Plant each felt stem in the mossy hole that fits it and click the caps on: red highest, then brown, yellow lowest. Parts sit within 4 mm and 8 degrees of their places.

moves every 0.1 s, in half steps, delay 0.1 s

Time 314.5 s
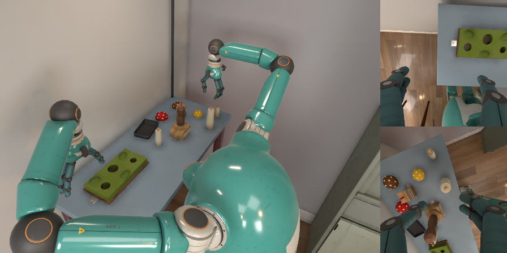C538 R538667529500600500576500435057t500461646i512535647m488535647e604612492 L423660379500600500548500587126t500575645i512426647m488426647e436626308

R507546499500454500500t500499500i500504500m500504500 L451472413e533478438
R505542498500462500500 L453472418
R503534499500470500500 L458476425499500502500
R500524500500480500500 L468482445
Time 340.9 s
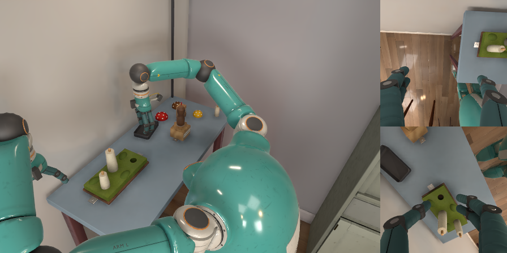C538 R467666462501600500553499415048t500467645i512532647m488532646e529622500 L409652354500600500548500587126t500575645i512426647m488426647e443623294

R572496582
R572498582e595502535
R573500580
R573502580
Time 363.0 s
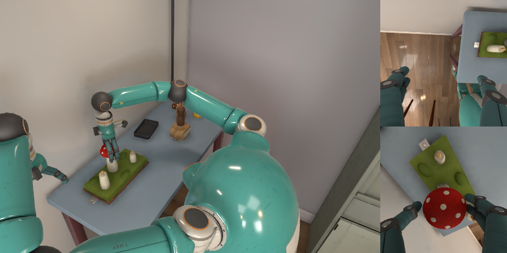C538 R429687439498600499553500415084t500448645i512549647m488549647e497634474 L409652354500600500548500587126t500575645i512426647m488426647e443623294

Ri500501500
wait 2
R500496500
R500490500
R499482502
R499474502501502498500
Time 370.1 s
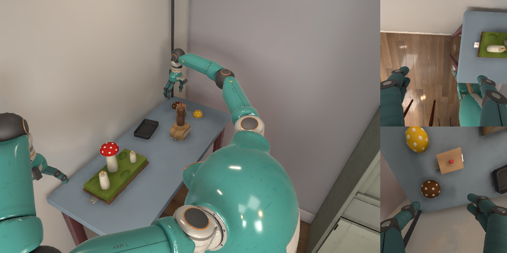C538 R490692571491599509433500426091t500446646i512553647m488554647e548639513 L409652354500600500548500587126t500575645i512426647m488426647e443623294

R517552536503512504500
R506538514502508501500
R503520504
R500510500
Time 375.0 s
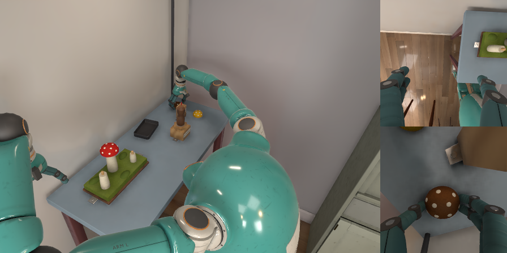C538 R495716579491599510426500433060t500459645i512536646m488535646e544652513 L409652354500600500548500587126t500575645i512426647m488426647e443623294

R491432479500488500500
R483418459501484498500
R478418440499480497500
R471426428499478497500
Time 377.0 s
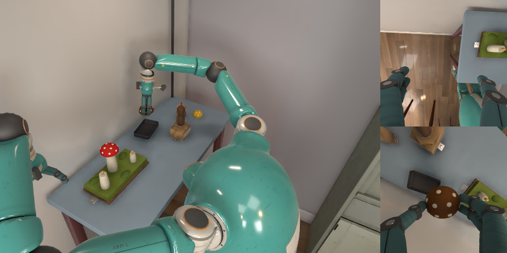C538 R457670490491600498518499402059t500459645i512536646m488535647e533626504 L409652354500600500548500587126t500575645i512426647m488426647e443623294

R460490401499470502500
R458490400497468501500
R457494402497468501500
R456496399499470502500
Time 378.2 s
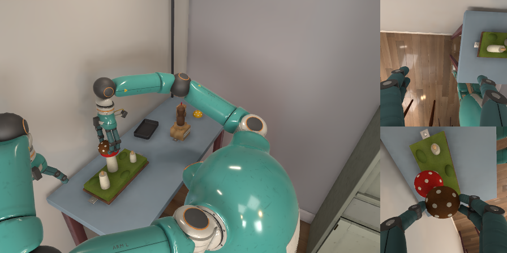C538 R429671424492599490573499432059t500459645i512536646m488535647e495628467 L409652354500600500548500587126t500575645i512426647m488426647e443623294

R479538450499488502500
R491534479499494502500
R496522495
R500512500
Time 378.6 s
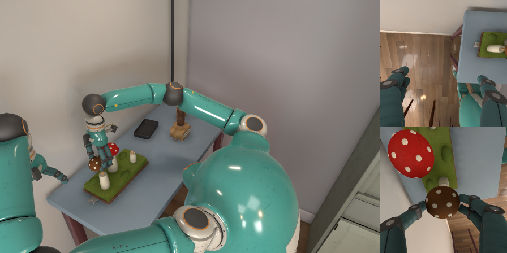C538 R425679415492599489579500438059t500459645i512536646m488535647e492632462 L409652354500600500549500587126t500575645i512426647m488426647e443623294

hold
R500502500
hold
hold
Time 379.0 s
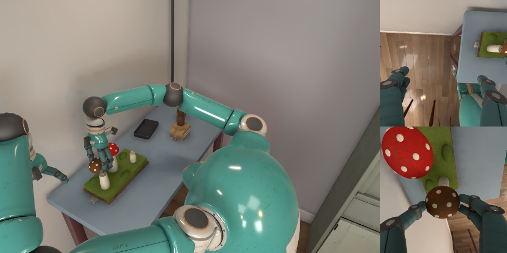C538 R425680415491599489578500438059t500459645i512536646m488535647e492632463 L409652354500600500548500587126t500575645i512426647m488426647e443623294

hold
R505508503497498501500
R511518506496498503500
R510524507497500501500
R505522503
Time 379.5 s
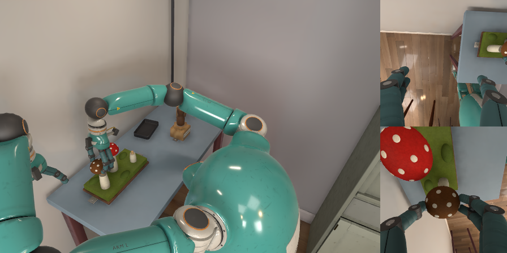C538 R427683416490599487579500439059t500459645i512536646m488535647e493634466 L409652354500600500548500587126t500575645i512426647m488426647e443623294

R502520501
R500518500
R500516500
R501518498
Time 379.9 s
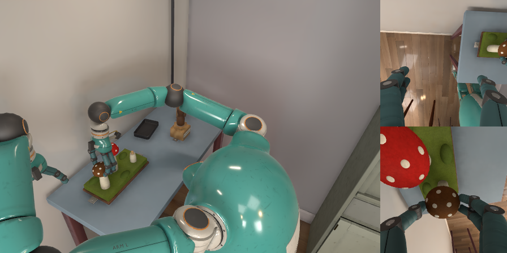C538 R427686416491599487579499438059t500459645i512536646m488535647e493636467 L409652354500600500548500587126t500575645i512426647m488426647e443623294

R500522500
R500526500
R500526500
R500526500
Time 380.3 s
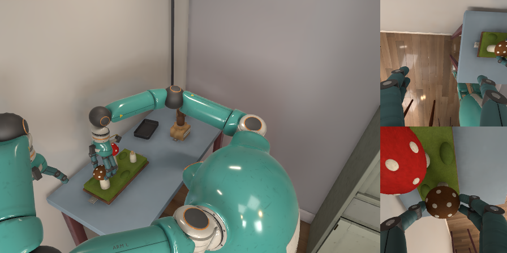C538 R427691416491599487579499438060t500459645i512536646m488535647e493638468 L409652354500600500548500587126t500575645i512426647m488426647e443623294

R500532500500500500500
R500536500
hold
R499534502
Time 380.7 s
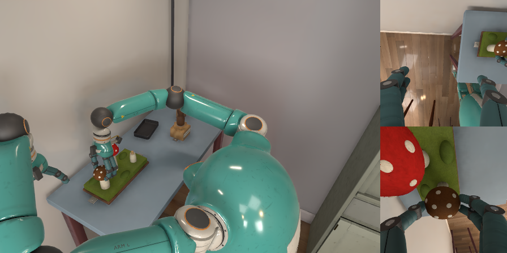C538 R427691416489598486579500438060t500459645i512536646m488535646e493638468 L410652354500600500549500587126t500575645i512426647m488426647e443623294

hold
hold
R500520500t500521496i500484498m500484497
R500510500t500507500i500494500m500495500
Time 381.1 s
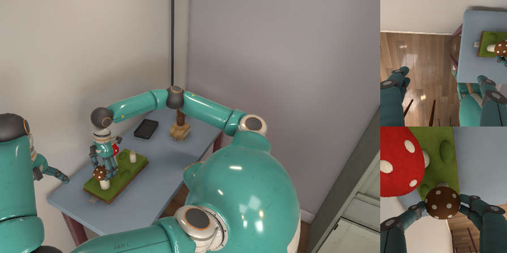C538 R427691416489598486579500438060t500459645i512536646m488535646e493638468 L410652354500600500548500587126t500575645i512426647m488426647e443624294

R500506500t500499500i500501500m500501500
R499502502t500498500i500502500m500502500
R499500502t500497500i500503500m500503500
R500494500t500496500i500504500m500504500
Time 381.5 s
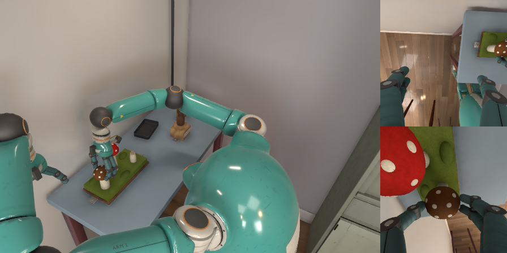C538 R427691416490599487579500438065t500456645i512538646m488537646e493638468 L409652354500600500548500587126t500575645i512426647m488426647e443624294

R500472500t500489500i500514500m500515500
R501446503t500492500i500512500
R511428517501502498500t500495500i500509500m500510500
R525420534m500503500
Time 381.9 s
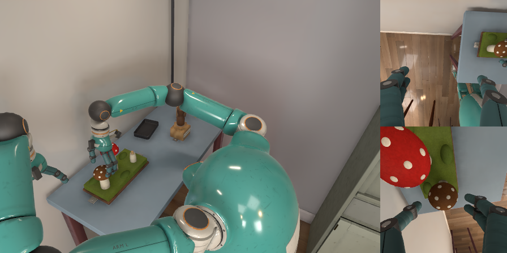C538 R427683417490599487579500438085t500448645i512549646m488550647e493635468 L409652354500600500548500587126t500575645i512426647m488426647e443623294

R537426554501502498500
R546440567e544462553
R552454578501502498500
R555462579502502496500
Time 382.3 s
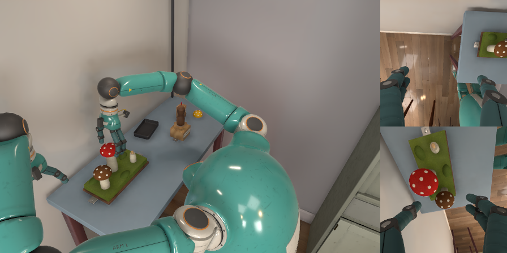C538 R438666432490599488578500437086t500448645i512551646m488551647e504624479 L409652354500600500549500587126t500575645i512426647m488426647e443623294

R556472582502502496500
R558478583502502496500
R558484586502504496500
R558488586
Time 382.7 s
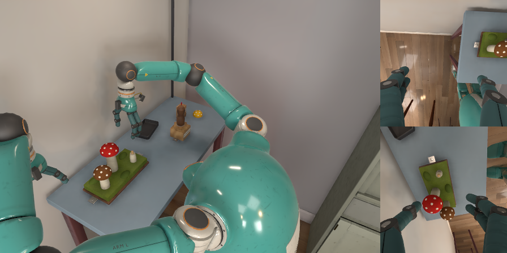C538 R449661448492599489577500436086t500448645i512551646m488551647e513623490 L409652354500600500548500587126t500575645i512426647m488426647e443623294

R558492586502502496500
R558494586502502496500
R558496586502504496500
R558500586502504496500
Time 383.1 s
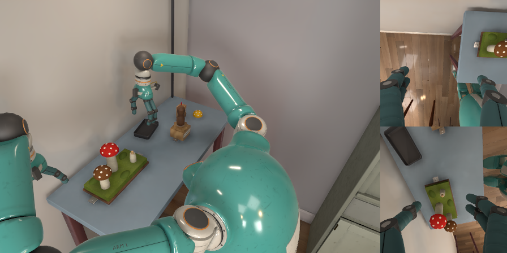C538 R462659467493599491575499434086t500448645i512551646m488551647e529623501 L409652354500600500548500587126t500575645i512426647m488426647e443623294

R558504586504502497500
R558506586504502497500
R558508586502504496500
R558510586502504496500
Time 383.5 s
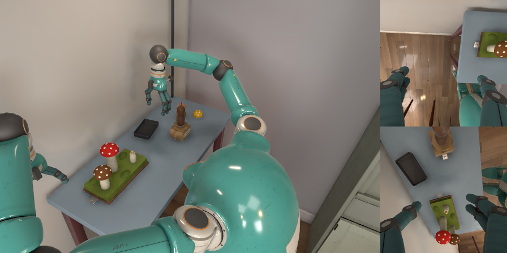C538 R475660486494600493574499432086t500448645i512551646m488551647e545625508 L409652354500600500548500587126t500575645i512426647m488426647e443623294

R558512586504502497500
R558514586504502497500e568504509
R557518585504504497500e565504505
R557520585e557506503
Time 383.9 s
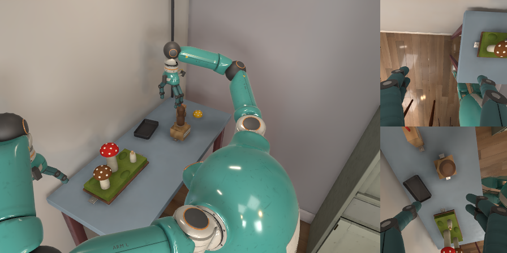C538 R488663505496600495572499431086t500448645i512551646m488551647e560627512 L409652354500600500548500587126t500575645i512426647m488426647e443623294

R556524582501502498500
R557528585502504496500
R556532582504504497500
R554534581
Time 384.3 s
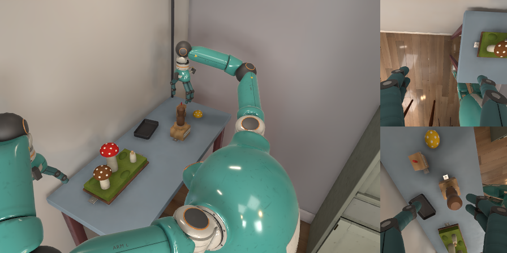C538 R501668524498600496570499429086t500448645i512551646m488551647e572629512 L409652354500600500548500587126t500575645i512426647m488426647e443623294

R555538579503502499500
R553544578504504497500
R551550575
R548556571503502499500
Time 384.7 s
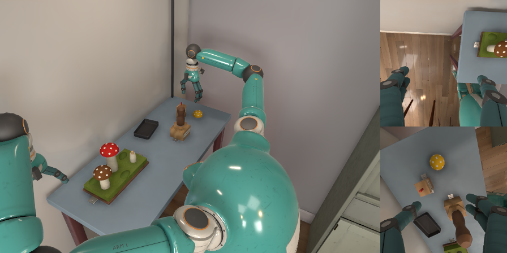C538 R514679544499600498569499427086t500448645i512551646m488551647e581632512 L409652354500600500548500587126t500575645i512426647m488426647e443623294

R544566567503502499500
R540574560503502499500
R532580547503502499500
R521578529503502499500
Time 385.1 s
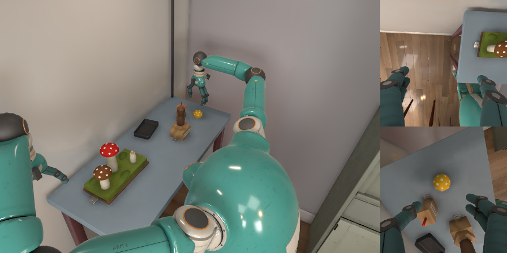C538 R523695557499600499568500426086t500448645i512551646m488551647e583635512 L409652354500600500548500587126t500575645i512426647m488426647e443623294

R510562515
R503540506
R499520502
R500510500
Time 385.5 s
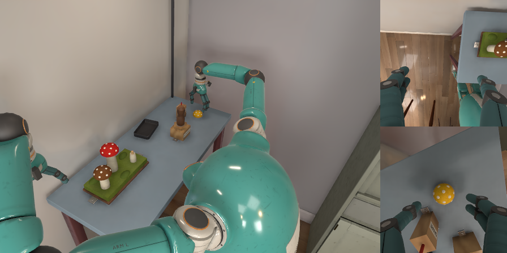C538 R525704559500600500567500426086t500448645i512551646m488551647e583638513 L409652354500600500548500587126t500575645i512426647m488426647e443623294

hold
hold
hold
R500512500t500507500i500494500m500495500
R500524500500502500500
